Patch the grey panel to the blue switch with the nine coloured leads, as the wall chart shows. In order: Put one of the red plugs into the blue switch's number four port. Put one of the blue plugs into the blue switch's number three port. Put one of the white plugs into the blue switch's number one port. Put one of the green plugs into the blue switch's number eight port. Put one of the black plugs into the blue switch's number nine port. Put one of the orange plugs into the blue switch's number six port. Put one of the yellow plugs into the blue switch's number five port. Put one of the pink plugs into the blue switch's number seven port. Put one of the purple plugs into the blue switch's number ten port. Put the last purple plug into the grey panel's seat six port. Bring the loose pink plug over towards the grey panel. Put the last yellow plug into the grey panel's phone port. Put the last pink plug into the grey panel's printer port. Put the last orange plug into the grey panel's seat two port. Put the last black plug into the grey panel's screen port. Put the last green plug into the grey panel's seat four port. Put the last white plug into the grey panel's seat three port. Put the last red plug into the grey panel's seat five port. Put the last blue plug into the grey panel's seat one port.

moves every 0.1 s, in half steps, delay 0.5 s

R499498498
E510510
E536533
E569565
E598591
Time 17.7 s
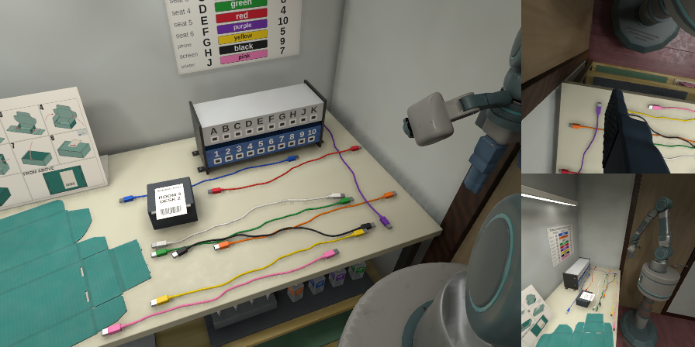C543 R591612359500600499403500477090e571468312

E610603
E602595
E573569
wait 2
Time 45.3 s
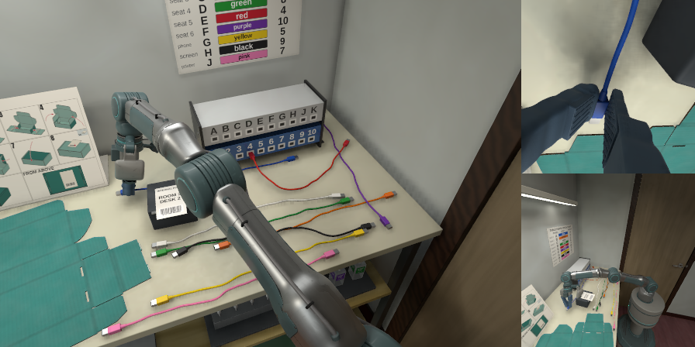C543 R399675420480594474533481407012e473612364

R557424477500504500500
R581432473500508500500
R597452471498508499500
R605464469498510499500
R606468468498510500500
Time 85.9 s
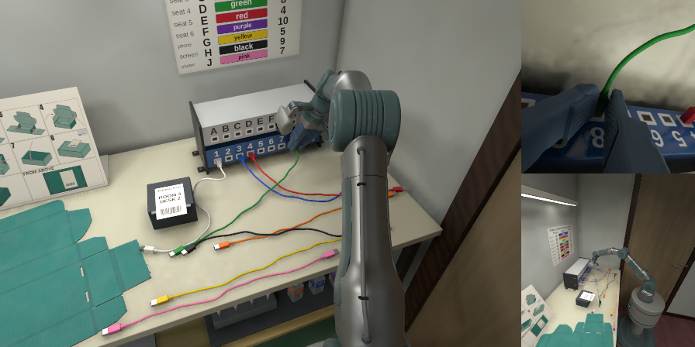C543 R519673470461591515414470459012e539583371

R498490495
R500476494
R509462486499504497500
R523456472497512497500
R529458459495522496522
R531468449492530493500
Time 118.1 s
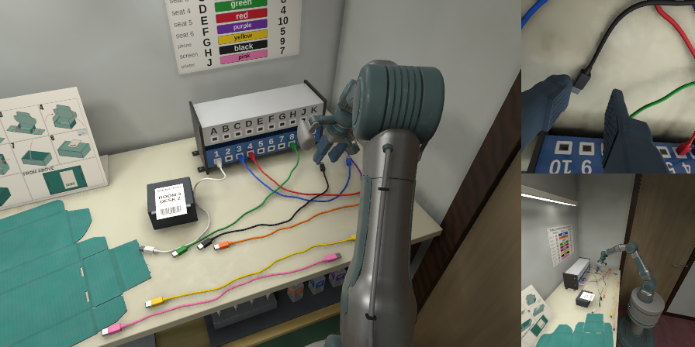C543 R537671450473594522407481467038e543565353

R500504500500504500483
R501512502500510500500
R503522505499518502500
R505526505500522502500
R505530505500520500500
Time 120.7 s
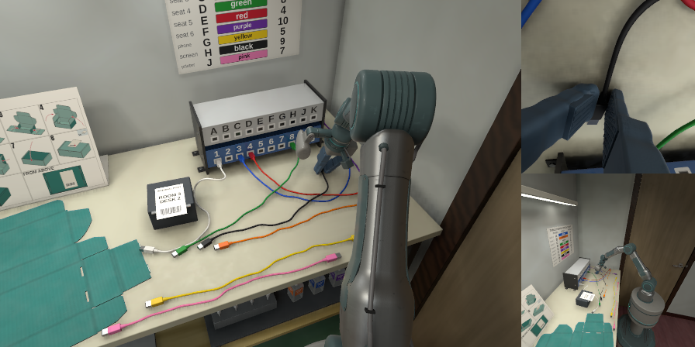C543 R539683452477594525403480486012e544569358

hold
hold
hold
R496476502502496502500
R492454505502492504500
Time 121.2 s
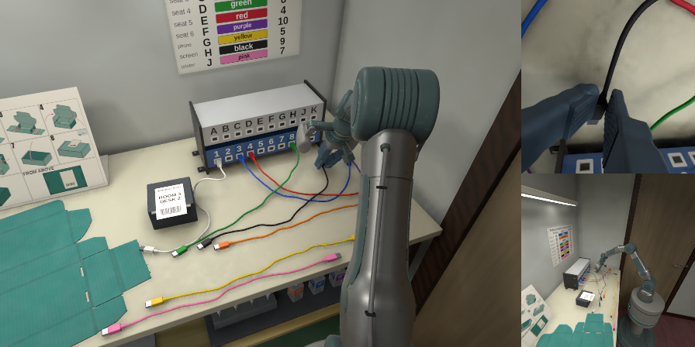C543 R539677452477594525403480486012e543567355

R480428516503486508500
R471424527503480512500
R464472540502478512500
R466536545502480511500
R472564539502486509500
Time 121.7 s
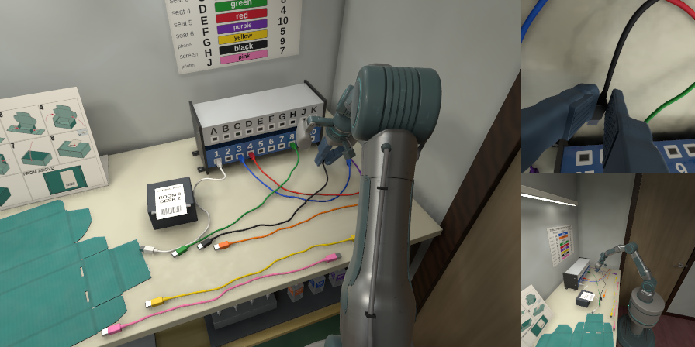C543 R539673453477594525403480485012e543566354

R481552530504490507500
R486530521
R488516520501498502500
R493504511
hold
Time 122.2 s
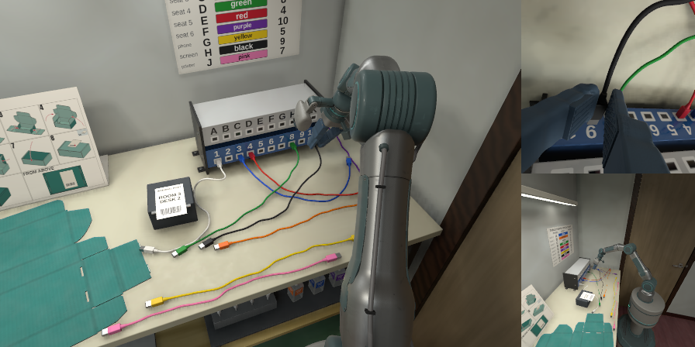C543 R532665461465591522409472469012e544571359

hold
hold
hold
R498498501498496501500
R499496504493494504500
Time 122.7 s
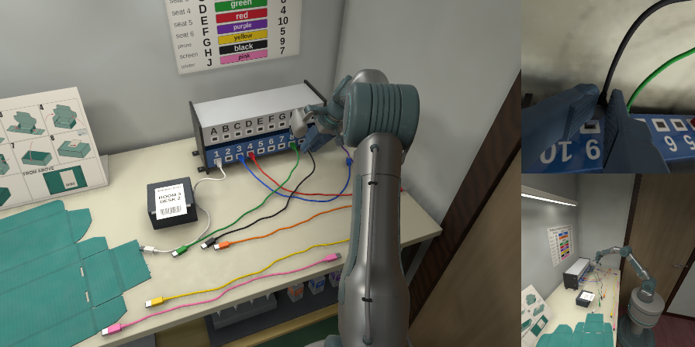C543 R529674467460589521412469464012e544579367

R498496506495494505500
R496496507
R494496507
R496498507
hold
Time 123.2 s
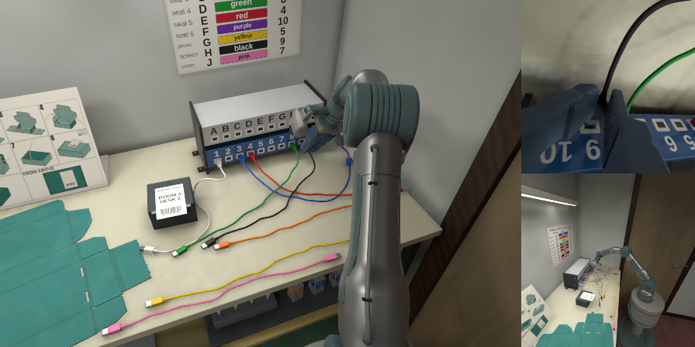C543 R529674468460589520412469464012e544579367

hold
R498498501
hold
R497498503
R495500509
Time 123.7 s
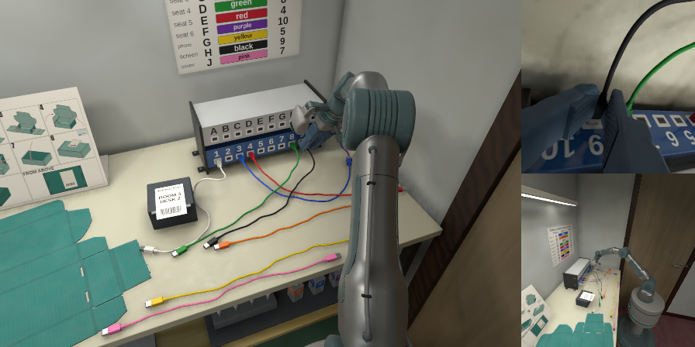C543 R528673470457589517414466462012e545583370

R493500517502502501500
R489500522
R489500524504502501500
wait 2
R495500509
R496500505502502499500
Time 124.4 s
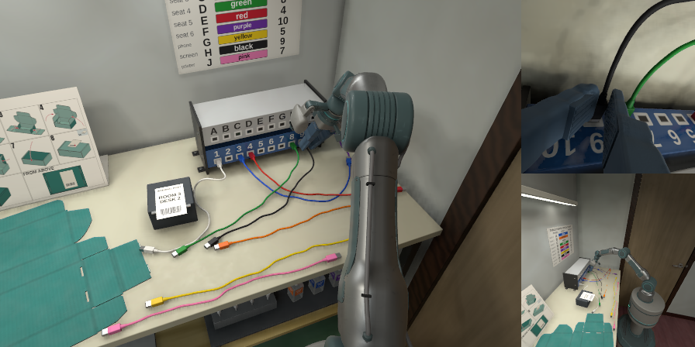C543 R528673471457589517414465462012e545585371

R498500499501500498500
R499498496
hold
R499498496
hold
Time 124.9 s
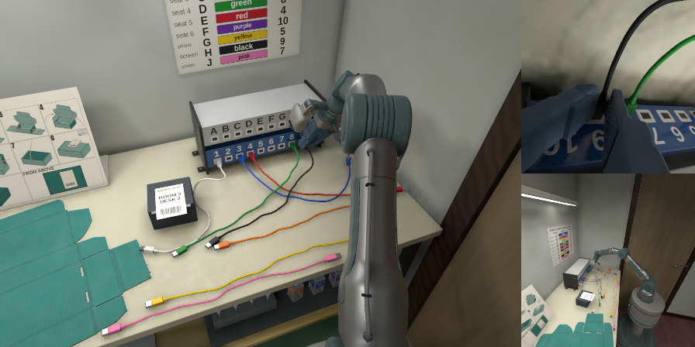C543 R527674472456588517414465463012e545586372

hold
R499498496500500500510
R497498495498500499504
R500490494
R500478492
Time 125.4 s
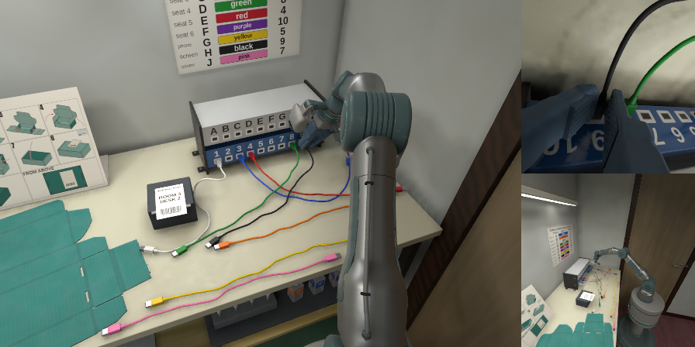C543 R527674472457589517414466463012e544585371

R503462482501496498500
R505452464502488499500
R496452444501478498522
R480462428501470496500
R464474421500464496500
R455482417500462496500
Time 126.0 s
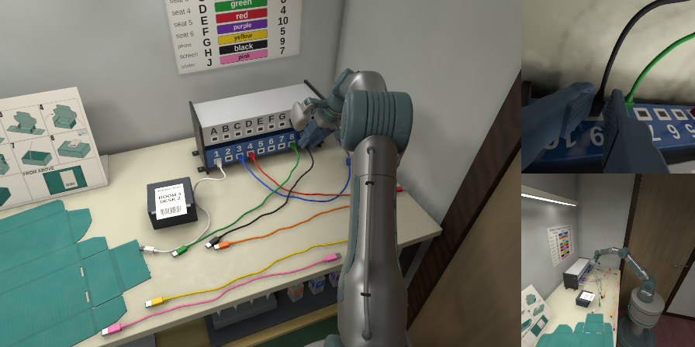C543 R528671471457589516414465463016e545584371

R452490418500462496500
R447496417501462496500
R445500420501462496500
R444502421501462496500
R444502420501462496500
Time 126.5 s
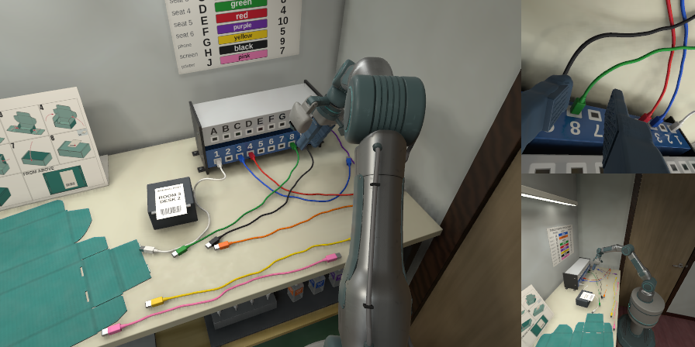C543 R524662455457590507425468442038e543573361

R443504420502462496500
R442504421502462499500
R444502422502462499500
R445502421503462496500
R445504419503464497500
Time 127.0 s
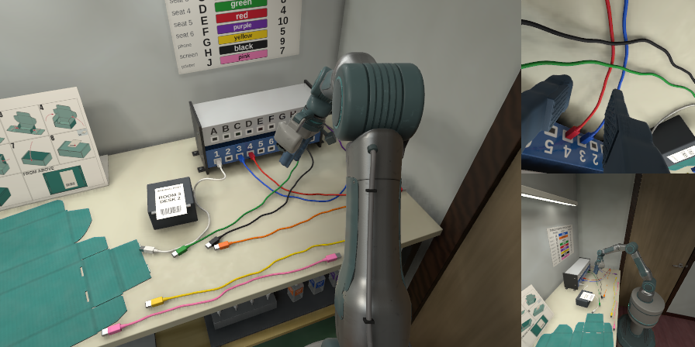C543 R510662434460591495448472420038e536564352

R445504422502464499500
R446504424502462499500
R445508423504462499500
R447512422504462499500
R450516425502464500500
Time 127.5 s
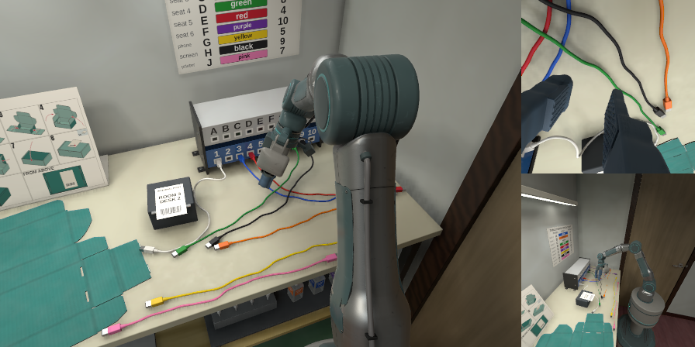C543 R495664413466593485478476405038e528557342

R453518427502464500500
R461518438504470500500
R472514455502478500500
R485508474500488500500
hold
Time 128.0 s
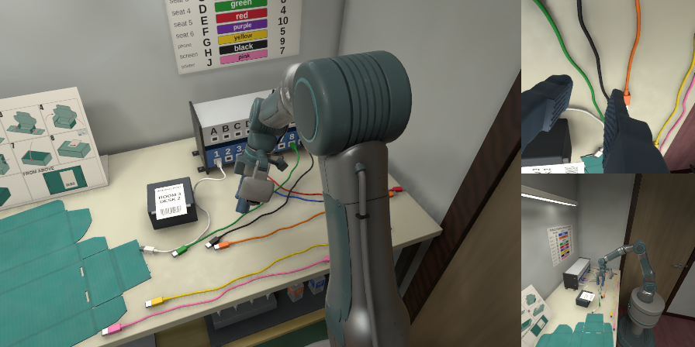C543 R481666393474594477511479403038e521553333

hold
hold
hold
hold
R502498499
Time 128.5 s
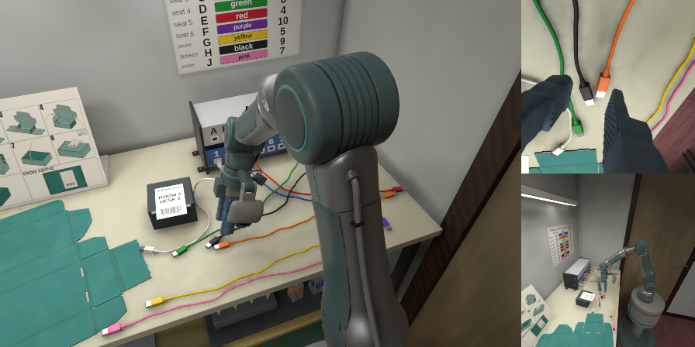C543 R473671381480594474531481407038e517552329

hold
R502498499
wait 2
R502514492504498501483
R504530486506496502500
R502538486508496502500
R501540488508496502500
R503534490
R502528494
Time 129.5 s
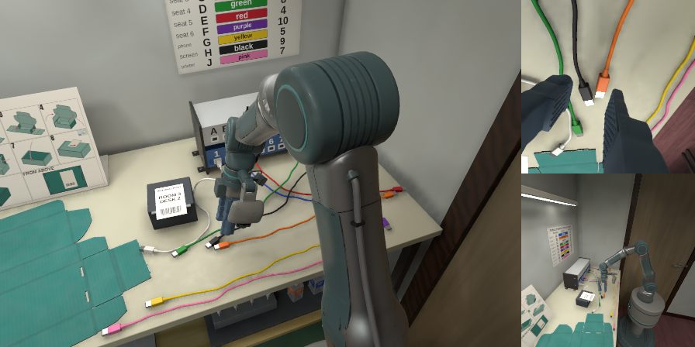C543 R473671381479594474530481407038e517552329

R501520498
R499514502
R501506503
R501504503500500500492
hold
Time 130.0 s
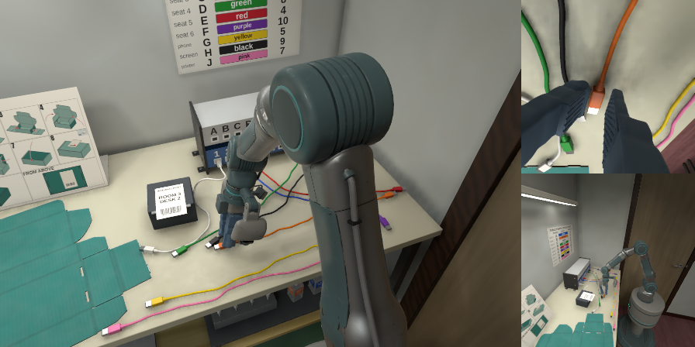C543 R474680378479595478534486407021e515553330

hold
hold
R499504502502500501494
R499504502502500501494
R501504503502500501494
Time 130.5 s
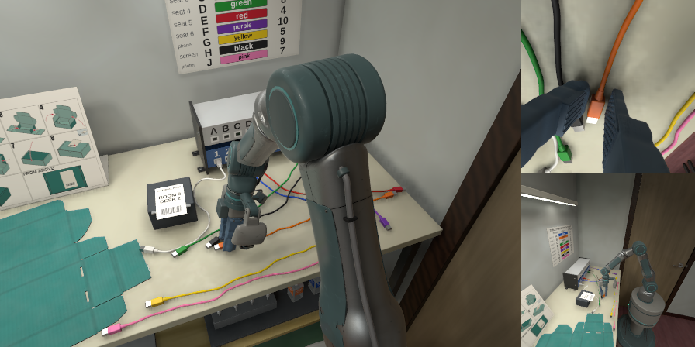C543 R473683378479595478534486407021e514554332

hold
R501502503
R501488503
R501470503
R501456496
